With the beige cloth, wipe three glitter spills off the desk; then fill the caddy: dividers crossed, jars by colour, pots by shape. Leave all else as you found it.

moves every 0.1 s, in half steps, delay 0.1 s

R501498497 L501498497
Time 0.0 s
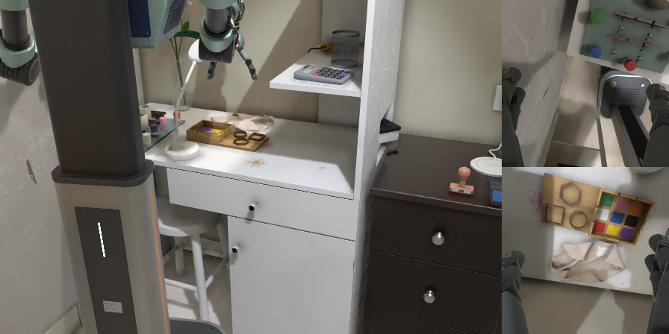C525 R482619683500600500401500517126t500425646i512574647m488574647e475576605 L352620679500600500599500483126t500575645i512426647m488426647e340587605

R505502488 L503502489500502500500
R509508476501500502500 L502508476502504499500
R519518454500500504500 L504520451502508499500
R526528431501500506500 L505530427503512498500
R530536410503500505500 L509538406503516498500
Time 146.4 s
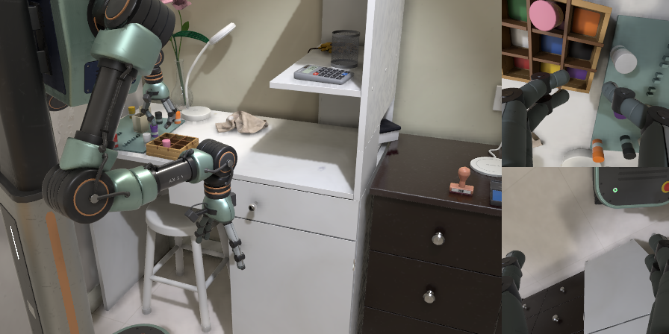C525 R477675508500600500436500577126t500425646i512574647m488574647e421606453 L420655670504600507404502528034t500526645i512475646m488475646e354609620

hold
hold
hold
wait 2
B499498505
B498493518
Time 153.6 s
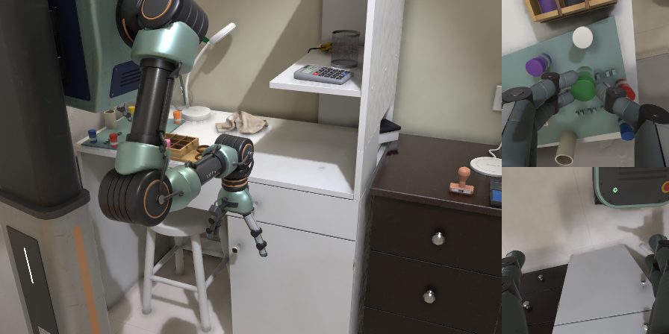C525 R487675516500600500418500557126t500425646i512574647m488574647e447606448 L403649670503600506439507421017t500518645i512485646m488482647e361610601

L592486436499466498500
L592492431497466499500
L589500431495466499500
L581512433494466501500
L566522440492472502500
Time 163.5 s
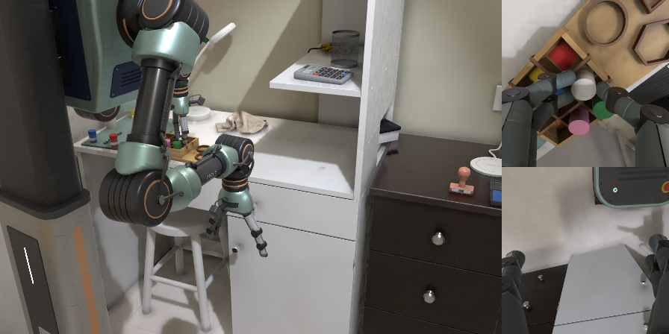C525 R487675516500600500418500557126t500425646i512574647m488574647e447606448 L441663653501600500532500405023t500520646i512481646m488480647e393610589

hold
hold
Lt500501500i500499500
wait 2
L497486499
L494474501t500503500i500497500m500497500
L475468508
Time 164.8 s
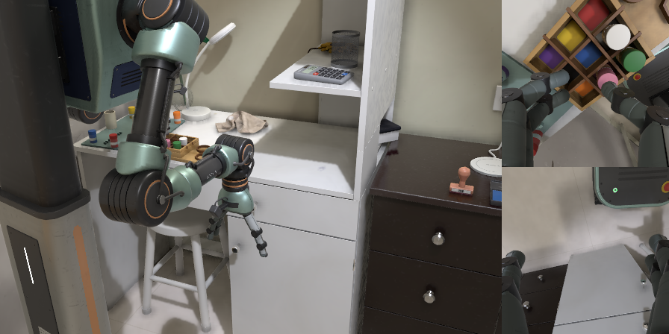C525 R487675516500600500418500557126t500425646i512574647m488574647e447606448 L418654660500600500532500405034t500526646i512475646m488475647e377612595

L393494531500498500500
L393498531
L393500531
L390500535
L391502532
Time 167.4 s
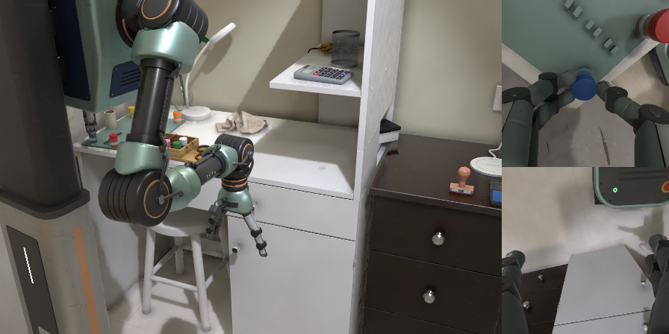C525 R487675516500600500418500557126t500425646i512574647m488574647e447606448 L359664679500600500534500406020t500520646i512483647m488482647e330597605

Lt500491497i500503498m500507498
Lt500489497i500504498m500509498
Li500505498
L502496499t500491497m500509497
L503488498
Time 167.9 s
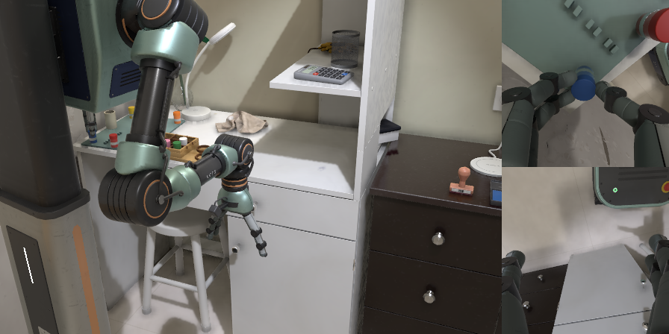C525 R487675516500600500418500557126t500425646i512574647m488574647e447606448 L359664679500600500534500406018t500518646i512483646m488482647e330597605

L511478498502500499500
L535474500i500506498
L561474501t500491496m500510497
L591472500502500499500t500490496
L607470497
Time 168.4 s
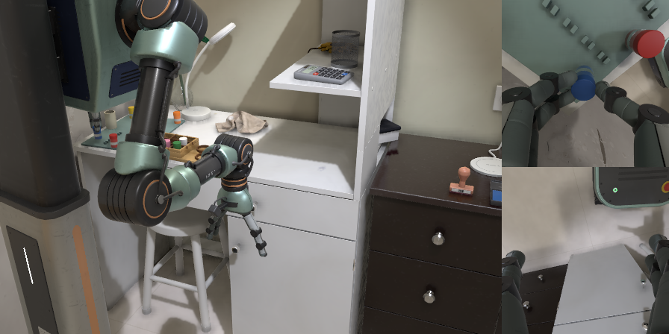C525 R487674516500600500418500557126t500425646i512574647m488574647e447606448 L367659679500600500534500406018t500518646i512484646m488482647e337599606

L615474485
L616476475
L612480466500502500500i500507498m500511496
L608482459
L609484452t500489496
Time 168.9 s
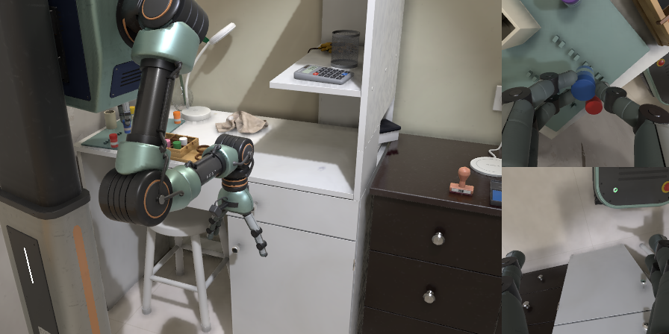C525 R487675516500600500418500557126t500425646i512574647m488574647e447606448 L399653673501600501533501406018t500518645i512484646m488483647e359607605

L605486449
L607488448
L604492448499502498500
L588496452
L570502461
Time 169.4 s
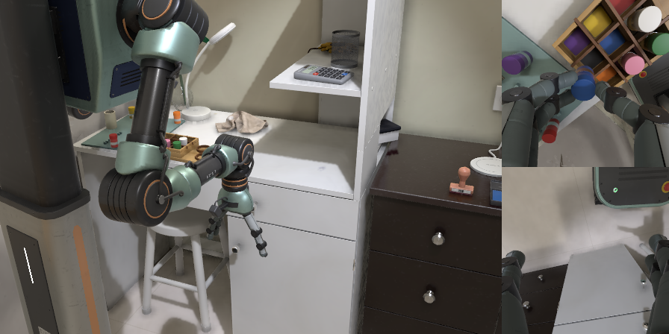C525 R487675516500600500418500557126t500425646i512574647m488574647e447606448 L423651662501600500532500405018t500518645i512484646m488483647e381610596

L540514477
L517522490
L501516497
L499506498
hold
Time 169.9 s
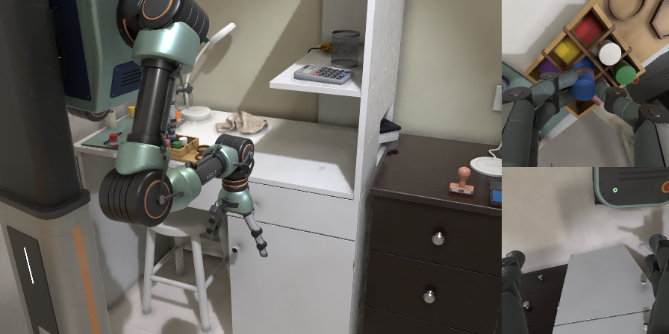C525 R487675516500600500418500557126t500425646i512574647m488574647e447606448 L431654658501600500532500405018t500518645i512484646m488483647e386611593

L499498498
L499498498
L500506500498500501500
L500518500499500503500
L500526500
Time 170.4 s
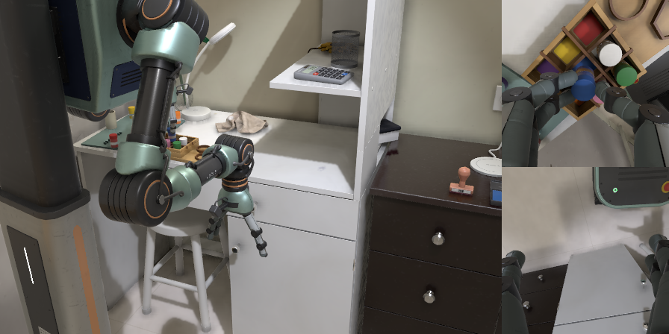C525 R487675516500600500418500557126t500425646i512574647m488574647e447606448 L431657658500600500532500405018t500518645i512484646m488483647e386611594

L499530498
L497528499
L499522498t500492497i500505498m500508497
L499512498t500497499i500502499m500503499
Lt500501500i500499500m500499500
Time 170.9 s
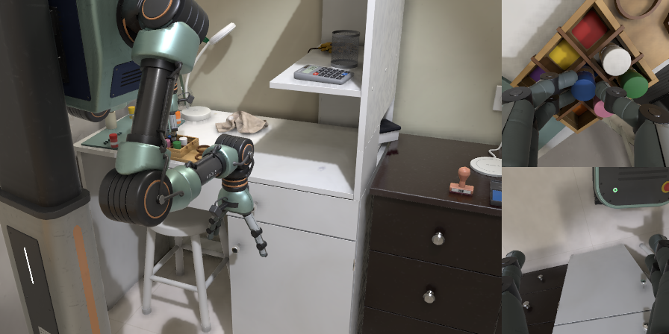C525 R487675516500600500418500557126t500425646i512574647m488574647e447606448 L431663658500600500532500405019t500519646i512484646m488482647e386611593

Lt500502500i500498500m500498500
Lt500503500i500497500m500497500
Lt500504500i500496500m500496500
Lt500503500
hold
Lm500500499
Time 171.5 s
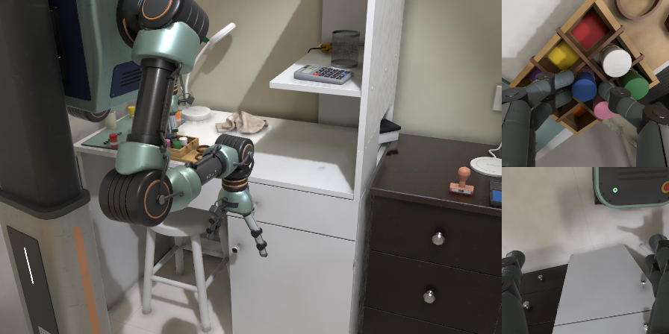C525 R487675516500600500418500557126t500425646i512574647m488574647e447606448 L431663658500600500532500405028t500523646i512478646m488478646e386611593

Li500499500
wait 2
L497486499
L493472500t500503500i500497500m500497500
L473466505
L445468509
L416474515
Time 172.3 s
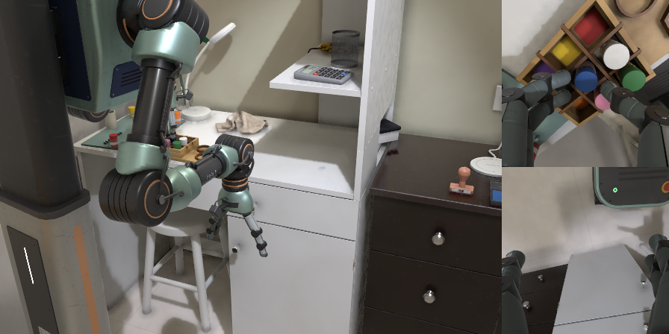C525 R487675516500600500418500557126t500425646i512574647m488574647e447606448 L426657659500600500532500405033t500526646i512476646m488476646e382612594

L396480517
L388486520497498499500
L384492520
L387498521500498500500
L388504520
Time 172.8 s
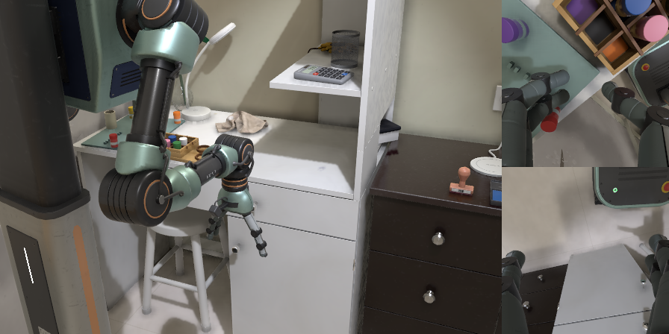C525 R487675516500600500418500557126t500425646i512574647m488574647e447606448 L401654664500600499533499406034t500526646i512475646m488475646e355610599

L397506519
L412508517
L445514509
L473518502
L492514498
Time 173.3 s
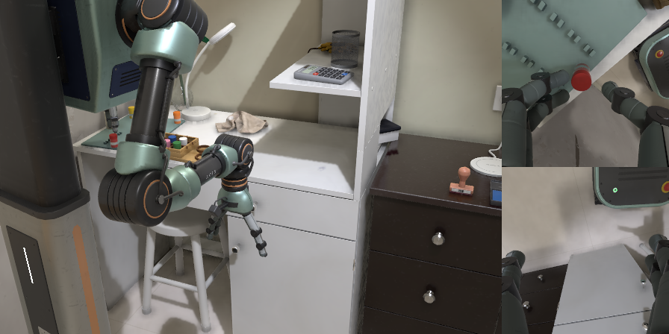C525 R487674516500600500418500557126t500425646i512574647m488574647e447606448 L380657668500600499533499406034t500526646i512475646m488475646e338604600

hold
hold
hold
L502510499501498502500
L502520499t500495500i500504500m500504500
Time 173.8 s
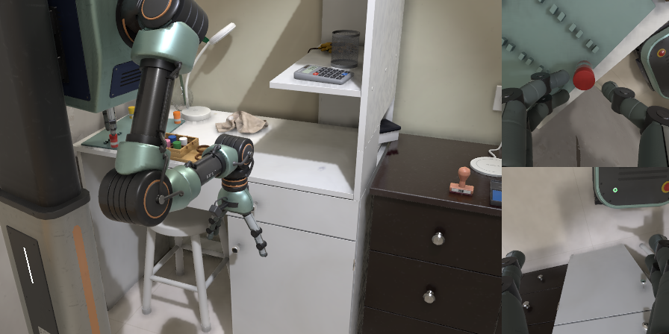C525 R487674516500600500418500557126t500425646i512574647m488574647e447606448 L379660668500600500534500406034t500526646i512475646m488475646e338605600

L503524498t500494500i500505500m500505500
L502518499t500494500
L499510498t500494500i500505500m500505500
Lt500494500i500505500m500505500
Lt500497500i500505500m500505500
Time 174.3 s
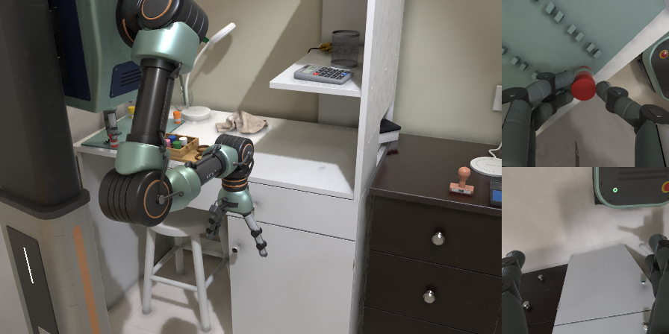C525 R487675516500600500418500557126t500425646i512574647m488574647e447606448 L380664668500600500534500406020t500518646i512482647m488481647e340606599

L501498497t500498499i500501500m500501500
Lt500494498i500503499m500503499
Lt500490496i500506498m500506498
Lt500488495i500508497m500509497
hold
L501496497t500489496i500509497m500510497
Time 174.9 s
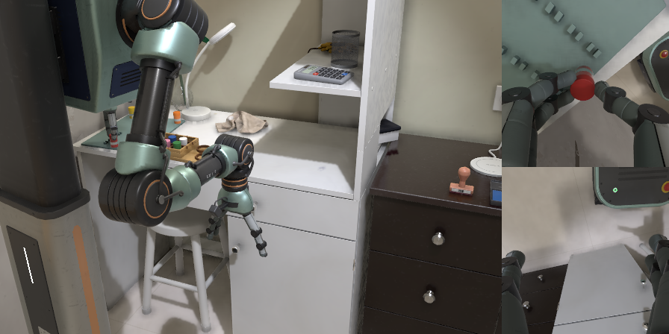C525 R487675516500600500418500557126t500425646i512574647m488574647e447606448 L380664668499600500534500406018t500517645i512483647m488481647e340606599

L503488498
L511478498
L534470498
L561468494
L588466492
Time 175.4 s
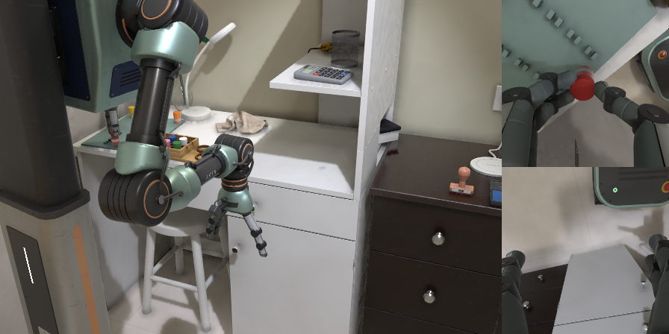C525 R487674516500600500418500557126t500425646i512574647m488574647e447606448 L384660668500600500534500406018t500517645i512483647m488481647e345607600

L606462491500502500500
L615460490
L614462488
L611468487
L616472487502502499500
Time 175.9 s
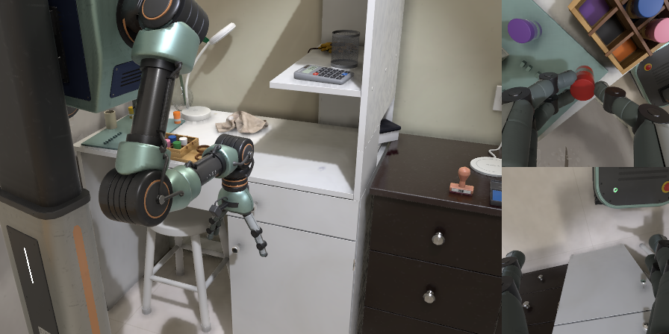C525 R487675516500600500418500557126t500425646i512574647m488574647e447606448 L414650665500600500533500406018t500517645i512483647m488482647e373610600

L616482484
L615494483
L601508482
L583518483
L548526488
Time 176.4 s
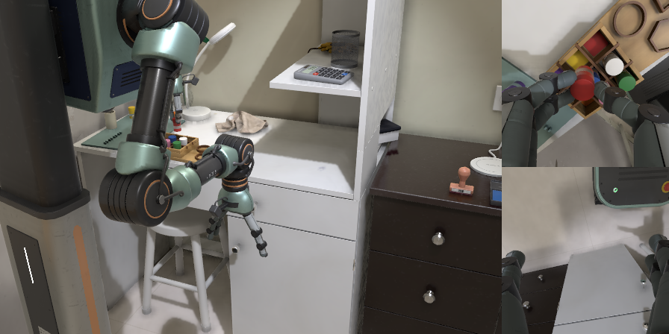C525 R487675516500600500418500557126t500425646i512574647m488574647e447606448 L442650662500600500533500405018t500517645i512483647m488482647e396605598

L522530494
L502518499
L499506498
hold
hold
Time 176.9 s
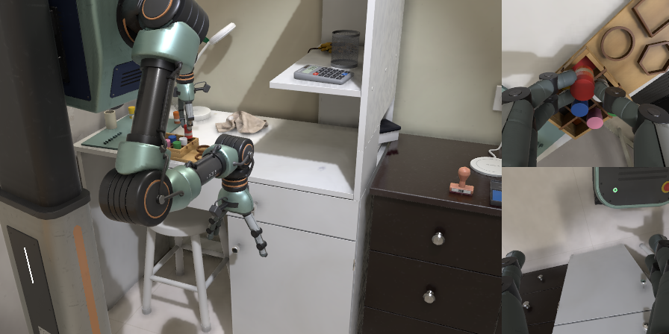C525 R487675516500600500418500557126t500425646i512574647m488574647e447606448 L445654661500600500532500405018t500517645i512483647m488482647e398604597

L500508500501500502500
L500518500
L500526500
L497528499
L497526499
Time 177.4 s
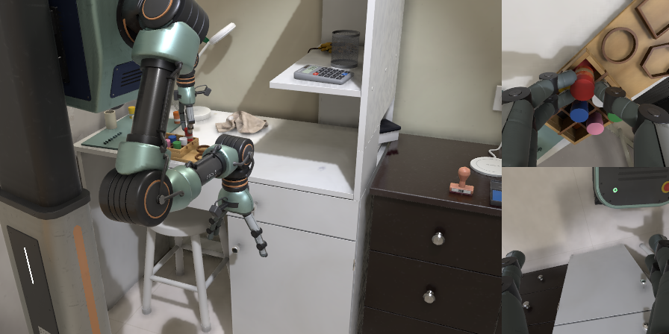C525 R487675516500600500418500557126t500425646i512574647m488574647e447606448 L445659661499600501532501405018t500517645i512483647m488482647e398604597

L497522499t500492498i500506498m500508498
L499512498t500497499i500502499m500503499
Lt500501500i500499500m500499500
Lt500502500i500498500m500498500
Lt500503500i500497500m500497500
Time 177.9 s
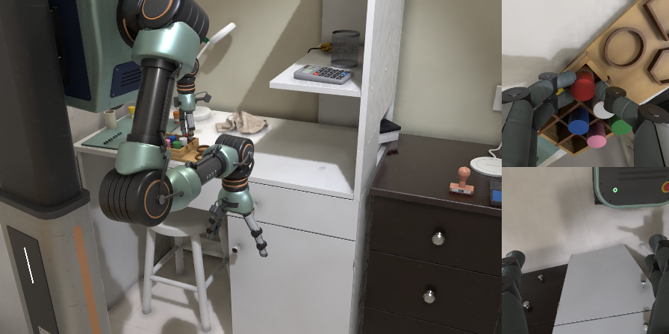C525 R487675516500600500418500557126t500425646i512574647m488574647e447606448 L445663661499600501532501405022t500519646i512481647m488480647e398604597

Lt500503500i500496500m500496500
Li500497500m500497500
Lt500502500i500499500m500499500
Lm500501500
hold
Lt500501500
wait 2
L498486501
L496474500t500503500i500497500m500497500
L480468505
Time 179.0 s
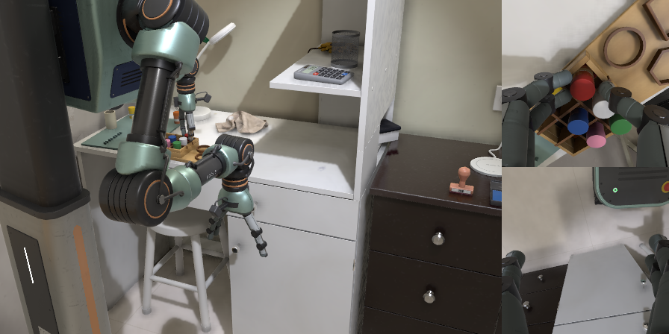C525 R487675516500600500418500557126t500425646i512574647m488574647e447606448 L445661661499600501532501405028t500523646i512478647m488478647e398604597

L461470509
L435474520
L418480526
L414488528
L424494524
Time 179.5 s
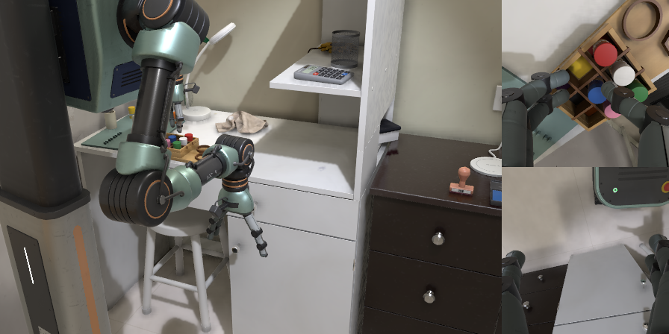C525 R487675516500600500418500557126t500425646i512574647m488574647e447606448 L431655666499600501533501405034t500526646i512475647m488475647e386607600

L446498518
L463498513500498500500
L481498504
hold
hold
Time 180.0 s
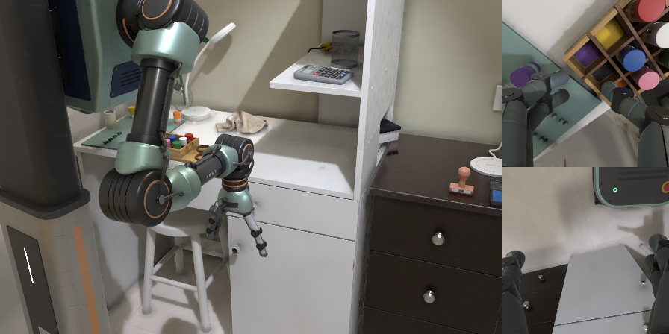C525 R487675516500600500418500557126t500425646i512574647m488574647e447606448 L420655669499600501533501406034t500526646i512475647m488475647e379608602

hold
B504501495
B515504482
B530508463
B543511447
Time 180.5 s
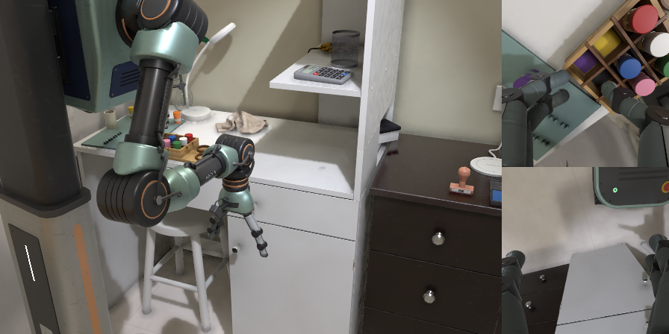C525 R488674516500600501421500561126t500425646i512574647m488574647e446606451 L429654673500600502529502404034t500526646i512475647m488475647e385608609

B551513438
B553513436
B548512441
B536509455
B520505475
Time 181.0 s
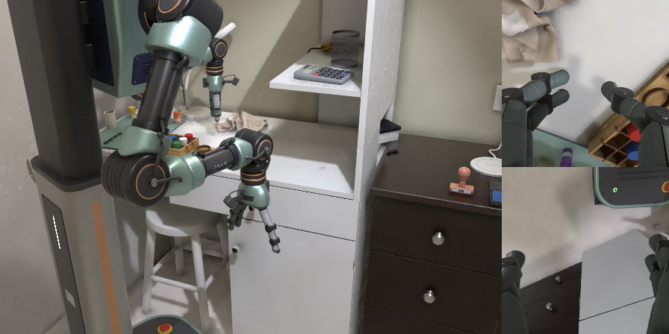C525 R500675524500600499436500577126t500425646i512574647m488574647e443606467 L476656690499600500507501400034t500526646i512475647m488475647e416608633

hold
hold
hold
hold
hold
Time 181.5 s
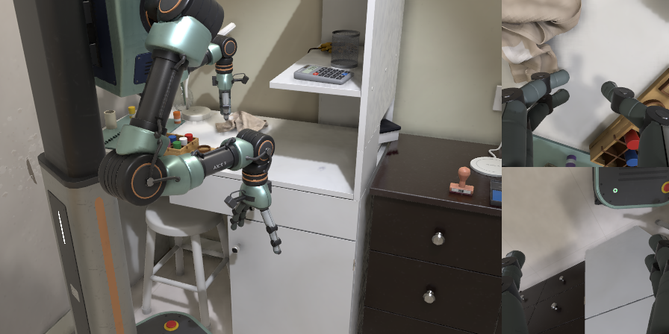C525 R498674522500600500436500577126t500425646i512574647m488574647e443606467 L475654688500600501507501400034t500526646i512475647m488475647e418608634

hold
hold
hold
hold
hold
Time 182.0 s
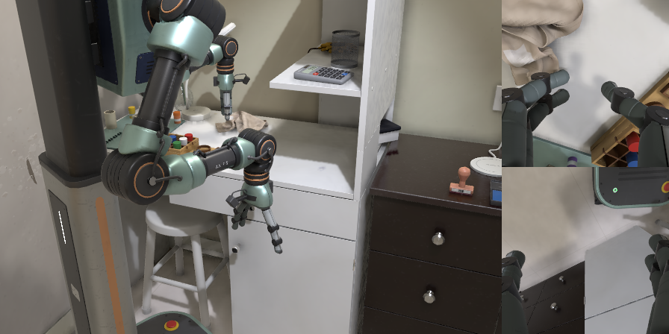C525 R499675523500600500436500577126t500425646i512574647m488574647e443606468 L476655688500600501507501400034t500526646i512475647m488475647e418608635

L489500509
L475500520501500502500
L450500534502500503500
L433500547505500504500
L418502558505500504500
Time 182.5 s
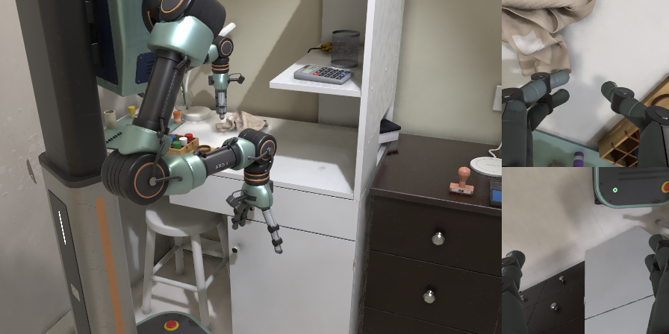C525 R499675523500600500436500577126t500425646i512574647m488574647e443606468 L465655697497600503507503400034t500526646i512475647m488475647e412607639

L411504562
L412504564501500502500
L410504563
L410504560
L411506558499498498500
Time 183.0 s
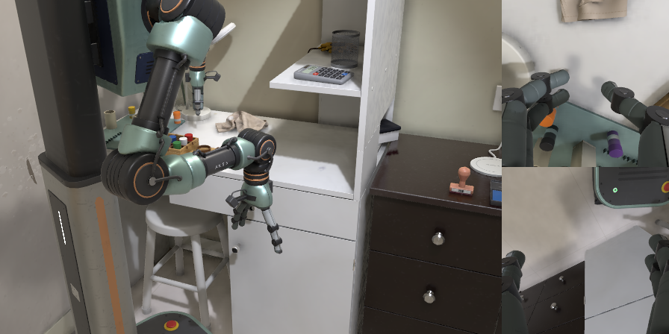C525 R499675523500600500436500577126t500425646i512574647m488574647e443606468 L444657711496600504507504400034t500526646i512475647m488475647e395603649

L415506553497498495500
L423506546496498493500
L443504534497498495500
L466502520496500498500
L484498507
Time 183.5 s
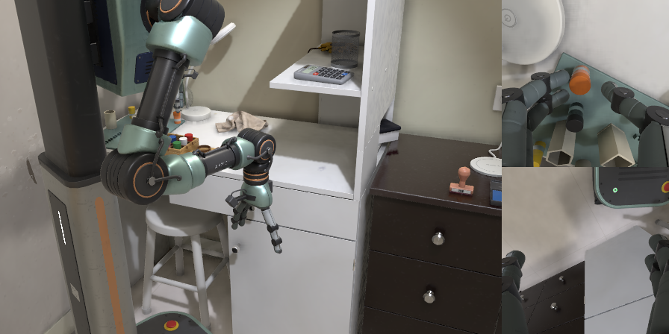C525 R499674523500600500436500577126t500425646i512574647m488574647e443606468 L428659722500600500508500400034t500526646i512475647m488475647e385596655

hold
L501496497502500499500
hold
L499498498
L499500498
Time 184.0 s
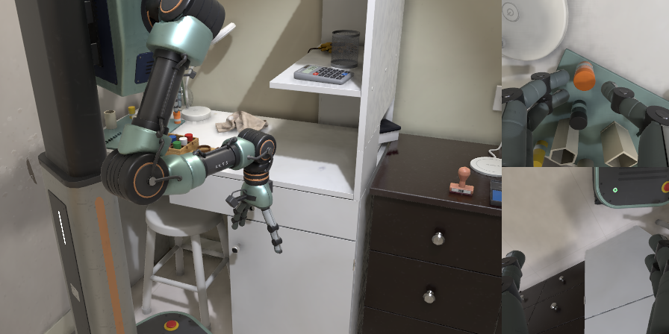C525 R499674523500600500436500577126t500425646i512574647m488574647e443606468 L427659722500600500508500400034t500526646i512475647m488475647e384596655

L499510498
L501518497500498500500t500495500i500505500m500505500
L501522497t500494500m500506500
L501518497t500494500i500505500m500506500
L501510497t500494500i500505500m500506500
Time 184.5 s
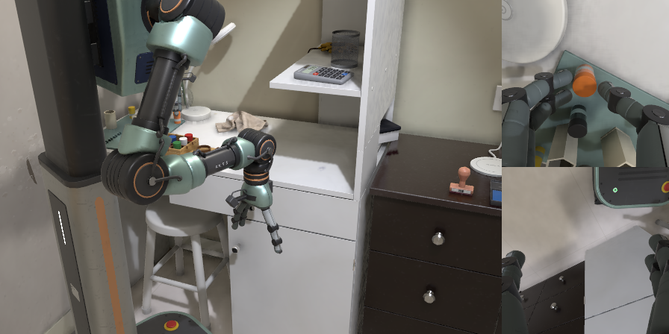C525 R499675523500600500436500577126t500425646i512574647m488574647e443606468 L427663722500600500509500400024t500521646i512480647m488480647e386597654

Lt500494500i500505500m500506500
Lt500499500i500505500m500501500
Lt500497499i500502500m500503499
Lt500492497i500504498m500507497
Lt500488495i500507497m500509496
Lt500490496i500506497m500507497
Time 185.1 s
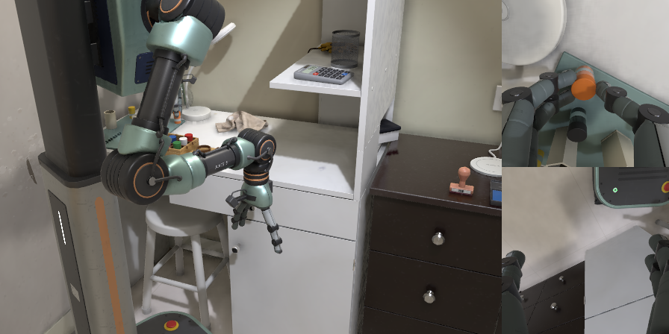C525 R499675523500600500436500577126t500425646i512574647m488574647e443606468 L427664722500600500509500400018t500518646i512483647m488483647e386597654

Li500505498m500507498
L498496497
L499488494t500492497i500506498
L497480488501500502500
L497476464
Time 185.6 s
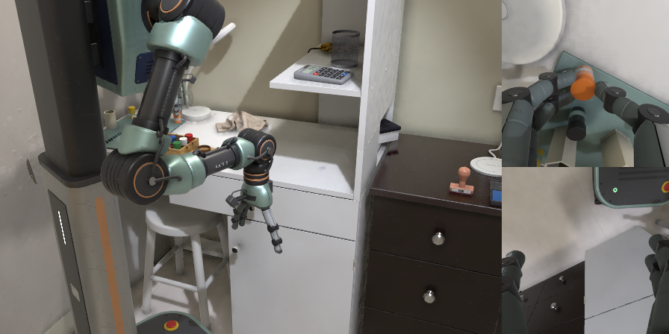C525 R499674523500600500436500577126t500425646i512574647m488574647e443606468 L427661721500600500509500400018t500517645i512483646m488482647e385597654

L495480438503500501500
L491478407503500501500
L487474392503500501500t500491497i500507498m500509497
L484470384501502502500t500490496i500508498m500510497
L484468384500502500500t500489496
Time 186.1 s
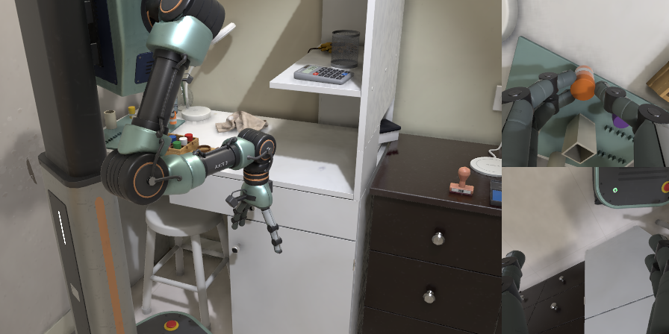C525 R499674523500600500436500577126t500425646i512574647m488574647e443606468 L425656699499600503509503400018t500517645i512483646m488482647e365598646

L484470384i500508497
L481474386496500498500
L480480384
L479488382496502498500
L481500390496502498500
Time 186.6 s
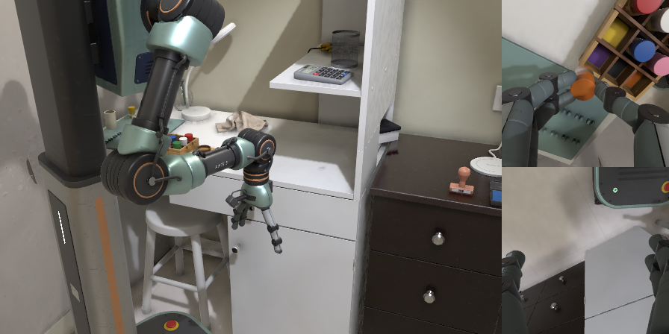C525 R499674523500600500436500577126t500425646i512574647m488574647e443606468 L420651666500600502507502400017t500517646i512483646m488482647e345586643

L482508404
L488514433497500499500t500490496i500507498m500509497
L493516465497500499500t500492497i500505498m500507497
L497512488
hold
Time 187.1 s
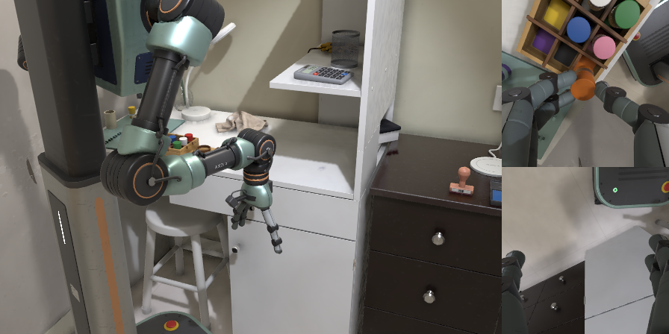C525 R499674523500600500436500577126t500425646i512574647m488574647e443606468 L417654654501600500507500400018t500517646i512483646m488482647e340586636

Lm500508498
hold
L501500497
L501508497
L502518499
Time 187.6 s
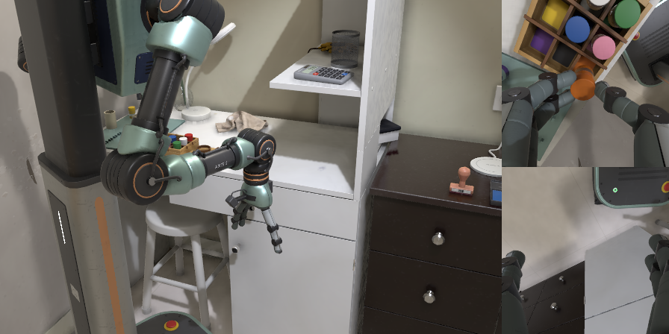C525 R499674523500600500436500577126t500425646i512574647m488574647e443606468 L418656654501600500507500400018t500517646i512483646m488482647e341588635

L502528499
L501532497
L499528498
L499520498t500494498i500504499m500506498
L502510499t500498500i500502500m500502500
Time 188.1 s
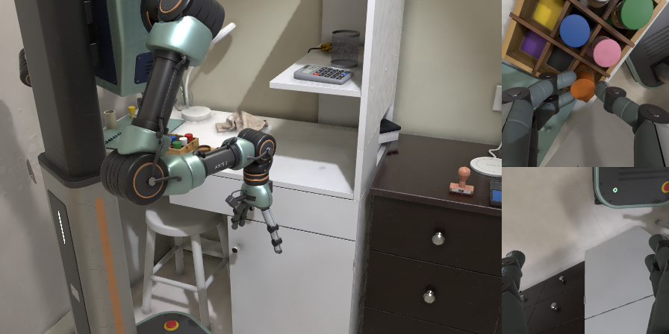C525 R499674523500600500436500577126t500425646i512574647m488574647e443606468 L418662654501600500507500400018t500518646i512482646m488482647e343595627

L502504499t500501500i500499500m500499500
L500500500t500502500i500498500m500498500
Lt500503500i500496500m500497500
Lt500503500i500496500m500496500
Lt500503500i500498500
